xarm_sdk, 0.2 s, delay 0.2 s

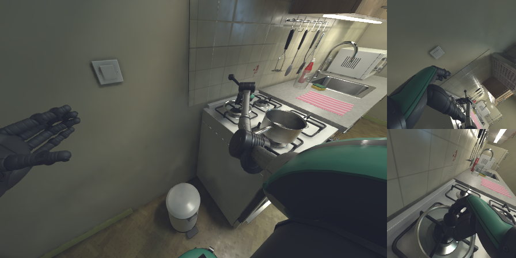R 587 -695 94, 41 -11 -91, 18 -96 20, 35, tips 15 25 124, 21 75 126, 4 75 126, -12 61 122, -28 62 109. L 369 51 320, -3 -99 11, -99 2 -11, 96, tips 15 12 123, 21 -106 124, 4 -106 125, -13 -107 122, -28 -104 102. Camera 106 -46 476, 64 -42 -64, -52 -85 4
right.set_servo_cartesian([587.2, -694.7, 94.4, 167.7, -22.0, 15.0])
right.set_gripper_position(312)
right.move_thumb(15.1, 24.7, 124.5)
right.move_index(20.9, 75.1, 126.1)
right.move_middle(4.1, 74.7, 125.6)
right.move_ring(-12.3, 61.4, 121.8)
right.move_little(-27.7, 62.2, 109.3)
left.set_servo_cartesian([369.0, 50.8, 319.7, -43.9, -80.9, 132.6])
left.set_gripper_position(850)
left.move_thumb(15.0, 12.0, 123.1)
left.move_index(21.1, -105.6, 124.2)
left.move_middle(4.0, -106.2, 125.3)
left.move_ring(-12.6, -106.9, 121.5)
left.move_little(-28.1, -104.4, 102.2)

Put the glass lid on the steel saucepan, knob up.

right.set_servo_cartesian([587.1, -695.2, 94.1, 167.7, -22.0, 15.0])
right.set_gripper_position(133)
right.move_thumb(20.2, 67.4, 105.0)
right.move_index(20.1, 48.0, 117.5)
right.move_middle(4.1, 61.7, 121.2)
right.move_ring(-12.3, 67.4, 121.8)
right.move_little(-27.7, 69.2, 109.3)
left.set_servo_cartesian([368.9, 50.6, 319.7, -44.0, -80.9, 132.7])
